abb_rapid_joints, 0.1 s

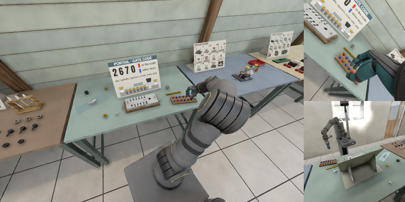R joints 99 17 40 106 26 39 -67, 329 -357 171, 0 1 -100, 97 -24 -1, 21, tips 13 23 104, 20 56 105, 5 56 105. Torso joints 517. Base. Camera 8 119 688, 59 -33 -74, -49 -87 0
MoveAbsJ [99.2,17.4,39.6,105.8,26.4,39.0,-67.1], vmax, fine, tool0;
g_MoveTo 20.8;
Set_thumb [13.2,22.7,104.3];
Set_index [19.8,56.2,105.2];
Set_middle [5.2,56.2,105.0];
Set_torso [516.9];
Set_base [0.0,0.0,0.0];

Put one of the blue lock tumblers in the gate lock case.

MoveAbsJ [84.8,25.9,34.3,105.3,19.5,24.1,-54.8], vmax, fine, tool0;
g_MoveTo 23.5;
Set_thumb [12.8,21.3,104.7];
Set_index [19.8,57.5,105.6];
Set_middle [5.2,57.8,105.4];
